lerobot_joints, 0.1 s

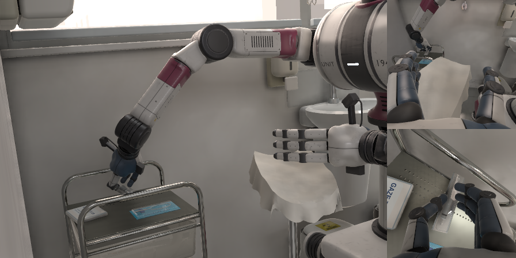R joints 120 6 5 56 118 56 -1, 734 -423 738, 6 -66 -75, -80 -48 36, 14, tips 0 -17 144, 23 15 145, 0 15 145, -23 18 147. L joints 121 63 42 129 39 -32 -69, 446 70 899, 9 -99 -7, -100 -8 -6, 126, tips 0 76 145, 23 -74 147, 0 -74 147, -23 -74 147. Torso joints 109. Camera 998 715 1092, -41 -90 -18, -90 42 -8
{"right_j1.pos": 120.1, "right_j2.pos": 5.7, "right_j3.pos": 5.3, "right_j4.pos": 56.3, "right_j5.pos": 118.5, "right_j6.pos": 55.8, "right_j7.pos": -0.5, "right_grip.pos": 11, "right_thumb_x.pos": 0.0, "right_thumb_y.pos": -16.8, "right_thumb_z.pos": 144.3, "right_index_x.pos": 23.0, "right_index_y.pos": 14.7, "right_index_z.pos": 145.4, "right_middle_x.pos": 0.0, "right_middle_y.pos": 14.6, "right_middle_z.pos": 145.4, "right_ring_x.pos": -23.0, "right_ring_y.pos": 18.0, "right_ring_z.pos": 146.9, "left_j1.pos": 120.5, "left_j2.pos": 62.9, "left_j3.pos": 41.5, "left_j4.pos": 128.6, "left_j5.pos": 38.7, "left_j6.pos": -31.7, "left_j7.pos": -69.2, "left_grip.pos": 100, "left_thumb_x.pos": 0.0, "left_thumb_y.pos": 75.7, "left_thumb_z.pos": 144.9, "left_index_x.pos": 23.0, "left_index_y.pos": -74.1, "left_index_z.pos": 146.5, "left_middle_x.pos": 0.0, "left_middle_y.pos": -74.1, "left_middle_z.pos": 146.5, "left_ring_x.pos": -23.0, "left_ring_y.pos": -74.1, "left_ring_z.pos": 146.5, "t1.pos": 109.0}

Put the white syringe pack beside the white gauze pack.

{"right_j1.pos": 123.4, "right_j2.pos": 4.7, "right_j3.pos": 3.4, "right_j4.pos": 63.1, "right_j5.pos": 113.0, "right_j6.pos": 47.0, "right_j7.pos": -2.4, "right_grip.pos": 8, "right_thumb_x.pos": 0.0, "right_thumb_y.pos": -13.7, "right_thumb_z.pos": 142.9, "right_index_x.pos": 23.0, "right_index_y.pos": 14.4, "right_index_z.pos": 145.4, "right_middle_x.pos": 0.0, "right_middle_y.pos": 14.4, "right_middle_z.pos": 145.4, "right_ring_x.pos": -23.0, "right_ring_y.pos": 12.6, "right_ring_z.pos": 145.1, "left_j1.pos": 120.6, "left_j2.pos": 62.9, "left_j3.pos": 41.5, "left_j4.pos": 128.7, "left_j5.pos": 38.6, "left_j6.pos": -31.6, "left_j7.pos": -69.2, "left_grip.pos": 100, "left_thumb_x.pos": 0.0, "left_thumb_y.pos": 75.8, "left_thumb_z.pos": 144.9, "left_index_x.pos": 23.0, "left_index_y.pos": -74.1, "left_index_z.pos": 146.5, "left_middle_x.pos": 0.0, "left_middle_y.pos": -74.1, "left_middle_z.pos": 146.5, "left_ring_x.pos": -23.0, "left_ring_y.pos": -74.1, "left_ring_z.pos": 146.5, "t1.pos": 108.8}
